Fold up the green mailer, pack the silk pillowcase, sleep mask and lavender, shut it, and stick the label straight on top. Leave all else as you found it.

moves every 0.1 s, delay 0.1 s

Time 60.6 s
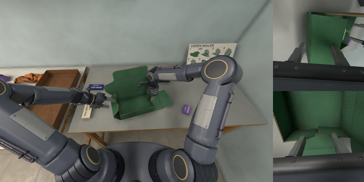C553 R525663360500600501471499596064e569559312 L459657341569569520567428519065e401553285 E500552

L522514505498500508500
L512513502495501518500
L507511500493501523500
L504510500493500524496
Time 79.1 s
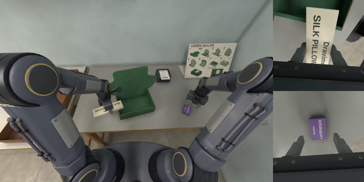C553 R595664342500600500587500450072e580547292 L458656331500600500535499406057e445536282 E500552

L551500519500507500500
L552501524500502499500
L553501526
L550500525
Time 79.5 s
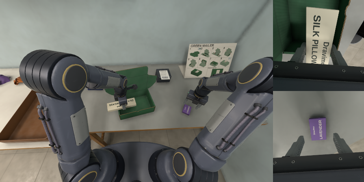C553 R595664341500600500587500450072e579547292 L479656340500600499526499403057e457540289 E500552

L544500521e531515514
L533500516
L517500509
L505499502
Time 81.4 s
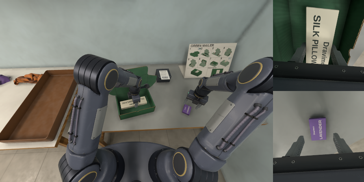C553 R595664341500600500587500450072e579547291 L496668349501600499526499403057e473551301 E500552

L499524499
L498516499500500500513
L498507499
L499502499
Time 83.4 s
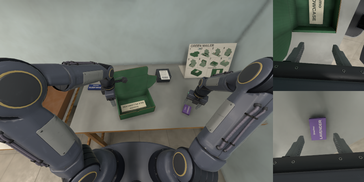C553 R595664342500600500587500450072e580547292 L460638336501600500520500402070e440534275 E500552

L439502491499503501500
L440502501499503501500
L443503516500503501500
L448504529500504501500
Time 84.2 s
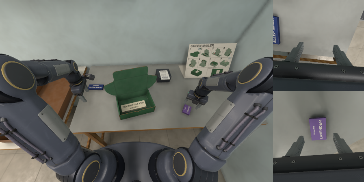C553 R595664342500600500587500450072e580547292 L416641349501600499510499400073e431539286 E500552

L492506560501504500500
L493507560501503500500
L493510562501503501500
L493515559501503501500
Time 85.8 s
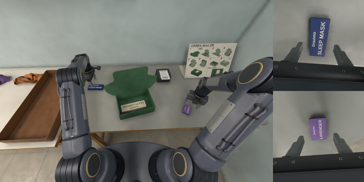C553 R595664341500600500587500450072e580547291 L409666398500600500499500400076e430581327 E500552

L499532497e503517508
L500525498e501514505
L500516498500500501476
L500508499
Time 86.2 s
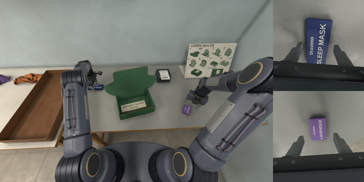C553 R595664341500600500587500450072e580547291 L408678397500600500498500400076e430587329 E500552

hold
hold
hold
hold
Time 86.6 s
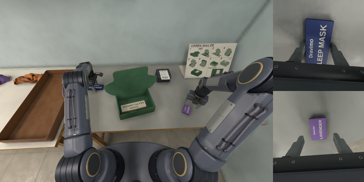C553 R595664341500600500587500450072e580547291 L408681397500600500498500400056e430588329 E500552

hold
L500499499500500500496
L500498499
L500491498
L500480498
L500462499
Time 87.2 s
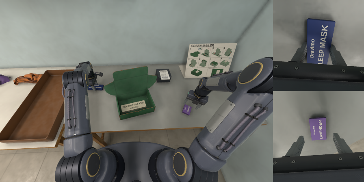C553 R595664341500600500587500450072e580547291 L408680397500600499498499400055e430587329 E500552

L500448498
L501442493
L502444484500499500500
L504454469500498500500
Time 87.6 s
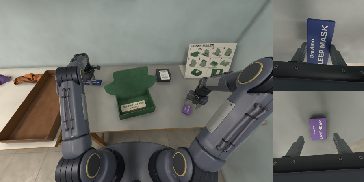C553 R595664341500600500587500450072e580547291 L409660396500600500498500400055e431576324 E500552

L506463456500497499500
L507474447500497499500
L507482444499496500500e505458458
L508488442499496500500e505464457
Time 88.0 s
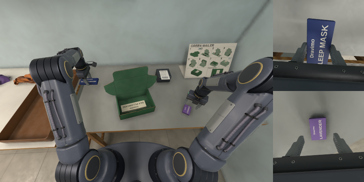C553 R595664341500600500587500450072e580547291 L411644380500600501502501400055e432556310 E500552

L509492441499496500500e501468455
L510495441500497500500e498473455
L513497441500497500500
L522498445499496500500
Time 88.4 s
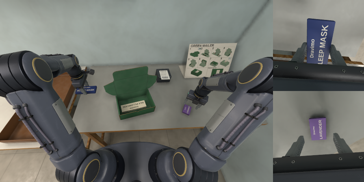C553 R595664341500600500587500450072e580547291 L414641355500600500507500400055e432541290 E500552

L531499452499496500500
L542501461499497500500
L549503473499497500500
L555505486500496500500
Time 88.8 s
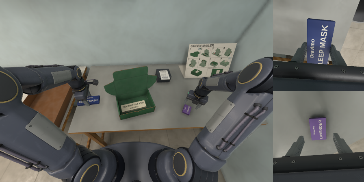C553 R595664342500600500587500450072e580547292 L427641335500600500512500401055e431535273 E500552

L558506497500496500500
L557506507500497499500
L557506514500497499500e535503523
L557506517500496499500
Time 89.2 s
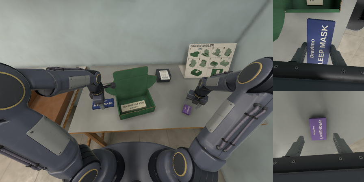C553 R595664342500600500587500450072e580547292 L450643333499600500517500402055e437534274 E500552

L555507518500496500500
L554508518500497500500
L555509519501497499500
L554510519501497499500
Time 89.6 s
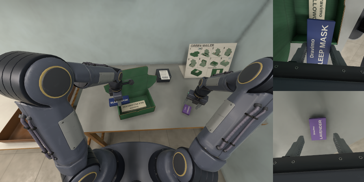C553 R595664342500600500587500450072e580547292 L474646341499600499523499403055e454537285 E500552

L551513517
L537519512500499499500
L520522507
L506515503e512508508
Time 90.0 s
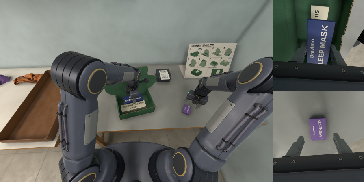C553 R595664341500600500587500450072e579547291 L495653348499600499526499403055e468544293 E500552

Le506503502
hold
hold
R499510500 L499512499
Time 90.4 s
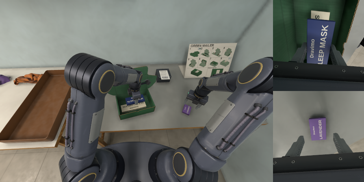C553 R595664341500600500587500450072e579547291 L497657349500600500526500403055e471546295 E500552

R499522500 L498525499
R498531500 L498535499
R498530499 L498535499501500500500
R499524499 L499527499
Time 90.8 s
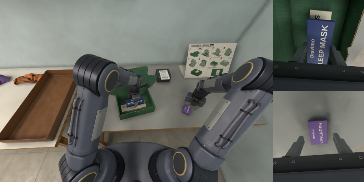C553 R595672342500600500587500450072e580551297 L496666349500600499526499403055e473550300 E500552

R499516499500500500476 L499517499501500500513
R499508499 L499508499500500500500
hold
hold
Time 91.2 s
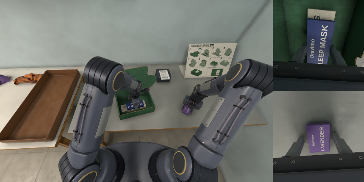C553 R595680342500600499587500450072e581556302 L496674348500600500526500403055e476554304 E500552

L498498499
L490492496
L479485493
R499499499500500500496 L467476489
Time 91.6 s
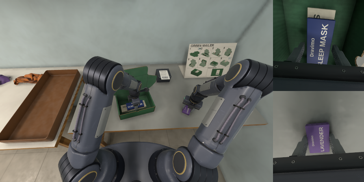C553 R595681342500600500587500450051e581556302 L495673348500600500526500403068e475553303 E500552

R499498499 L458468486500500500496
R499491499 L455465485
R498481500 L454465485500500500484e465477471
R489467500 L453465484
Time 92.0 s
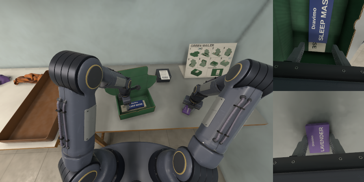C553 R595679342500600499587500450051e581555301 L479661343500600500526500403068e461543295 E500552

R479459500500498500500 L454466484500500501473
R470466501500488500500 L454465485
R464478502500478500500 L454465485499500500495
R461486502500472500500 L454465485
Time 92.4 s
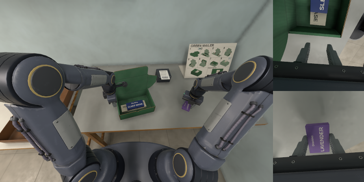C553 R588665342500600500590500456051e577547293 L460647337500600501526501403041e446535281 E500552

R462489502500471500500 L455466485
R461490502500470500500 L461470487500500501500
R461491502500470500500 L470477490
R462492502500471500500 L483487494
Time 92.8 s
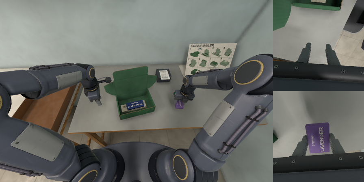C553 R572660344500600500600500497051e574544291 L442633332500600500526500403036e430534265 E500552

R463493502500471501500
R462493502500471501500
R462493501500471500500
R461493502500471500500
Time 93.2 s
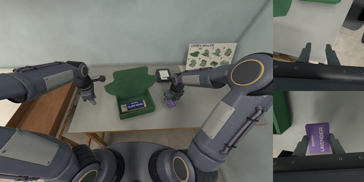C553 R555657345500600500592500539051e570543291 L438630330500600500526500403036e427534262 E500552

R461494502500471501500
R461494502500470501500
R462494502501471500500
R461494502501470500500
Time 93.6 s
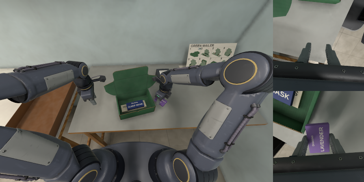C553 R539655346500600500567500574051e567544294 L438630330500600500526500403036e428534262 E500552

R461495501500470500500
R461495502500471500500
R461495502500471501500
R462496501500471501500
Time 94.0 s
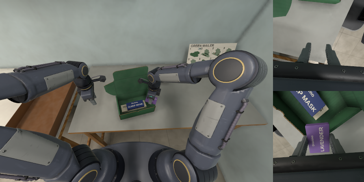C553 R523653347501600500529500596051e562546299 L438630330500600500526500403036e428534262 E500552

R461496502500471500500
R461497502500473500500
R460500501500475500500
R469509501501484501500
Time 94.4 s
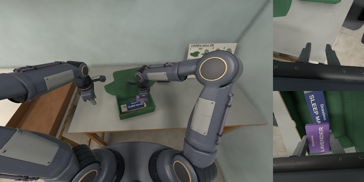C553 R506652348500600500488500599051e555550305 L438630330500600500526500403036e428534262 E500552

R480516500
R492512500
hold
hold
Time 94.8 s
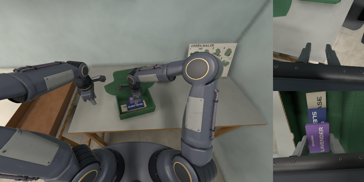C553 R497656349500600500474500596051e549554310 L438630330500600500526500403036e428534262 E500552

hold
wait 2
R502500499 L502499499
hold
R501499499500500499500 L502499499
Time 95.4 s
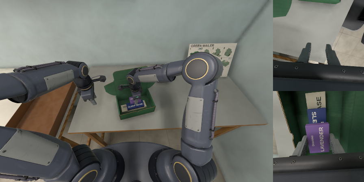C553 R497657349499600500474499597051e549554310 L438630330500600500526500403036e428534262 E500552

hold
hold
R501510500 L502501513
R501520500500500501500 L504502529
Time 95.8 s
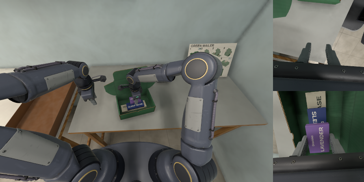C553 R497657349500600500474500597051e549554310 L438630331500600500526500403036e428534262 E500552

R502527501 L506504544
R502527501 L507504550e530508549
R502522500 L506503546e526511544
R501513499500500500513 L505502536
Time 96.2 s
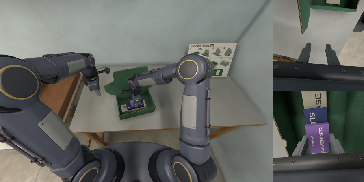C553 R497668349500600500474500597051e547558314 L441632349500600499526499403036e438535278 E500552

R501506499 L503501520
R500502499 L501500505500500499500
L500499499
R500497499
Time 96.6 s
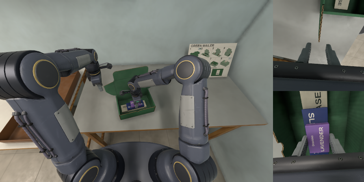C553 R497671349500600500474500597053e546560315 L441632357500600499526499403036e442538287 E500552

R500485499
R503471500
R515462502
R530460504
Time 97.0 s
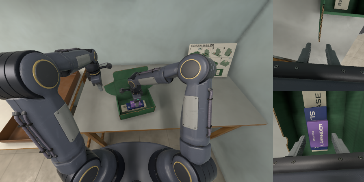C553 R498663350500600500474500597064e548557313 L442632357501600499526499403036e442538287 E500552

R543464505
R550469507500500500491
R552475507
R553477508499500500482
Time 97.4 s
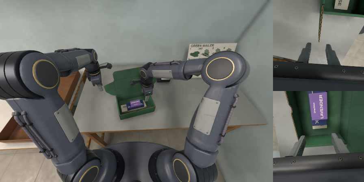C553 R516648353500600500474500597064e561550304 L441632357501600499526499403036e442538287 E500552

R553477510
R551478515500500499476
R547478523
R539479532
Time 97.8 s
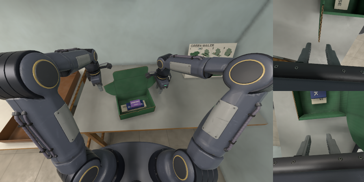C553 R538639358500600500474500597038e572547296 L441632357501600499526499403036e442538287 E500552

R518484543
R498490549
R488494546
R488496535500500500497
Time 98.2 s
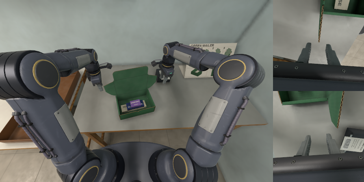C553 R544633376500600499474501597038e572553304 L441632357500600499526499403036e442538287 E500552

R493497519500500500497
R497499506
hold
hold
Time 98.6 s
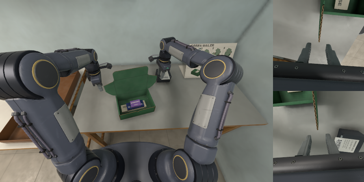C553 R542632384500600499474501597035e568559312 L441632357500600499526499403036e442538286 E500552

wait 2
R487503495501499500495 L511503499500499501494
R475506492501498500479 L521507500500498501478
R475506492 L522507501
R484503495500500500465 L515504502500500500464
